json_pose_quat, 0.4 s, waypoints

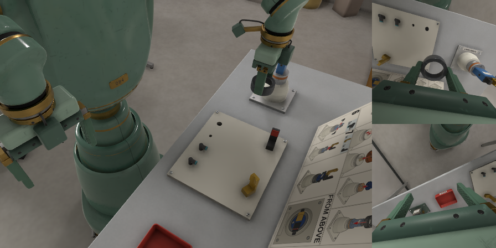R 348 -250 225, 0 0 -100, 0 100 0, 110. L 444 241 160, 0 0 -100, -23 97 0, 58. Base. Camera 703 -303 635, -47 48 -74, 71 70 0
{"right": {"position": [0.348, -0.250, 0.225], "rotation": [0.000, 0.000, 1.000, 0.001], "gripper": 0.110}, "left": {"position": [0.444, 0.241, 0.160], "rotation": [0.001, -0.116, 0.993, 0.000], "gripper": 0.058}, "base": [0.000, 0.000, 0.000]}

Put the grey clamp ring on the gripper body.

{"right": {"position": [0.348, -0.250, 0.226], "rotation": [0.000, 0.000, 1.000, 0.000]}, "left": {"position": [0.417, 0.389, 0.199], "rotation": [0.000, -0.111, 0.994, 0.006], "gripper": 0.048}}
